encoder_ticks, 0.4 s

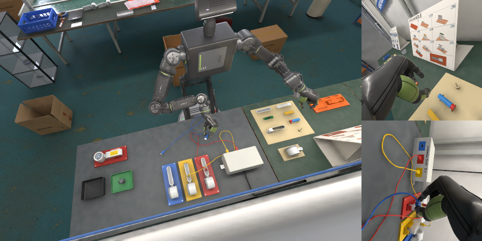R joints 32 34 -62 130 -6 -87 5, 442 -120 106, 53 -48 -70, 68 73 1, 4, tips 15 33 124, 16 58 126, 6 45 63, -10 43 56, -22 42 51. L joints 6 52 3 119 7 -92 72, 453 494 160, 28 17 -95, -47 -83 -29, 16, tips 15 -25 124, 15 -69 125, 6 -43 74, -10 -40 66, -21 -39 60. Torso joints 434. Base. Camera 823 -314 1043, -49 6 -87, 24 97 -7
2418,2429,1347,3531,1983,1053,2108,4,15,33,124,16,58,126,6,45,63,-10,43,56,-22,42,51,2114,2637,2083,3399,2130,997,2862,16,15,-25,124,15,-69,125,6,-43,74,-10,-40,66,-21,-39,60,434,0,0,2048

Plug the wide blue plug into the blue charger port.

2516,2351,1286,3431,2120,1245,1969,0,17,51,118,19,40,119,6,45,63,-11,43,56,-22,42,51,2113,2637,2084,3400,2130,997,2862,16,15,-24,124,15,-68,125,6,-43,74,-10,-40,66,-22,-39,59,434,0,0,2048
